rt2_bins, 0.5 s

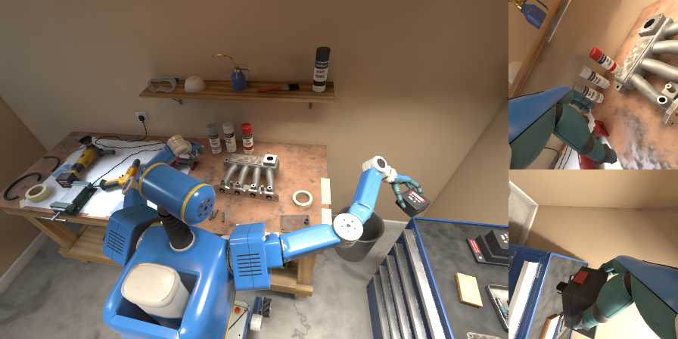R 480 -812 204, -59 -51 -63, 66 -75 -1, 73, tips 15 1 126, 21 89 127, 4 90 125. L 571 193 230, 9 22 -97, -99 13 -6, 85, tips 15 3 125, 21 -96 125, 4 -97 125. Base. Camera -280 -365 1064, 69 20 -70, 21 -97 -7

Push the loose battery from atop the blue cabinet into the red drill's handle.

0 128 128 128 128 128 128 101 128 128 128 128 128 128 129 127 129 128 128 128 128 128 128 31 128 128 128 128 128 128 128 128 128 130 245 131
